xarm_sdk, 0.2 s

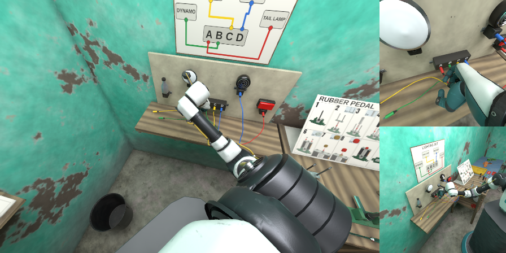R 470 -443 133, 47 14 -87, -5 -98 -19, 10, tips 17 29 107, 18 65 108, 6 43 74, -10 40 66, -21 39 60. Base. Head -41 48. Camera 69 -56 639, 48 -43 -76, -65 -76 2
arm.set_servo_cartesian([470.4, -442.7, 132.6, -167.9, -26.7, -8.6])
arm.set_gripper_position(88)
arm.move_thumb(17.4, 29.2, 106.5)
arm.move_index(17.8, 64.9, 107.7)
arm.move_middle(6.0, 43.4, 74.0)
arm.move_ring(-9.8, 40.1, 65.8)
arm.move_little(-21.5, 38.7, 59.7)
base.move(0.0, 0.0, 0.0)
head.move(-40.6, 48.0)

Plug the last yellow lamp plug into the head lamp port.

arm.set_servo_cartesian([505.8, -412.3, 124.9, -171.7, -27.7, 6.7])
arm.set_gripper_position(91)
arm.move_thumb(17.5, 28.6, 106.5)
arm.move_index(17.4, 65.0, 107.6)
arm.move_middle(5.8, 43.7, 73.3)
arm.move_ring(-9.8, 40.2, 65.6)
arm.move_little(-21.3, 38.6, 59.7)
